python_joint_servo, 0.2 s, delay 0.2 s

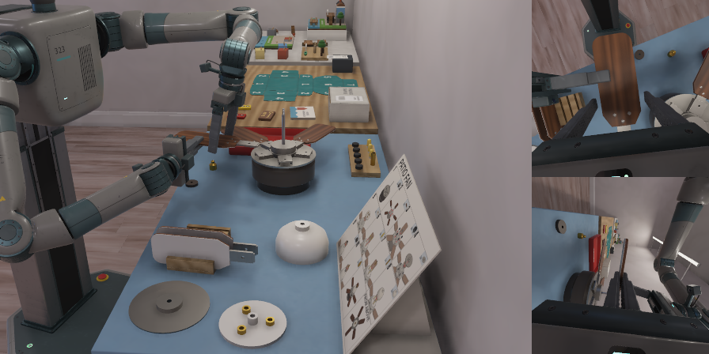R joints 28 34 -47 114 -63 40 -157, 470 53 211, -3 100 0, 0 0 100, 5. L joints 93 27 -94 103 -77 89 -102, 529 80 211, -21 -1 -98, -3 100 0, 109. Torso joints 713. Base. Camera 1147 -1209 771, -32 85 -43, 94 35 -1
right.servo_j([0.481, 0.591, -0.823, 1.983, -1.106, 0.703, -2.747])
right.gripper.move(0.005)
left.servo_j([1.616, 0.464, -1.638, 1.801, -1.340, 1.557, -1.780])
left.gripper.move(0.109)
torso.move(0.713)
base.move(0.000, 0.000, 0.000)

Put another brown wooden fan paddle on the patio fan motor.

right.servo_j([0.480, 0.590, -0.822, 1.983, -1.106, 0.704, -2.751])
right.gripper.move(0.000)
left.servo_j([1.615, 0.463, -1.638, 1.798, -1.337, 1.558, -1.781])
left.gripper.move(0.074)
